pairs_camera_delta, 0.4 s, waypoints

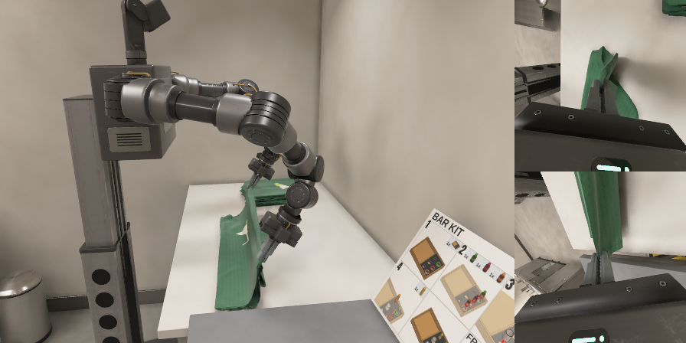R 15 240 1023, -52 83 18, 85 48 23, 4. L -31 69 1624, -52 83 18, 85 48 23, 5. Base. Camera 1470, -2 -96 -27

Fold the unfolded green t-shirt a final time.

R: position x=+12 y=+11 z=+4 rotation rx=+0.0 ry=-0.1 rz=+0.2 grip=-3 | L: position x=+12 y=+14 z=+6 rotation rx=+0.1 ry=-0.2 rz=+0.5 grip=+2 | base forward=+0 left=+0 turn_left=+0.0
